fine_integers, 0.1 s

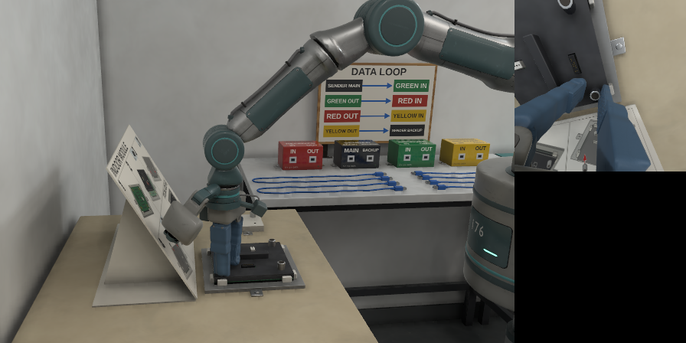R 728 -8 37, 0 0 -100, 54 84 0, 25. Base. Camera 822 932 498, -16 -95 -27, -99 16 2
72802,-849,3700,8847,30135,48,2462,0,0,0

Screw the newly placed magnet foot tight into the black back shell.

72709,-895,3660,8609,30192,24,2526,22,-14,0
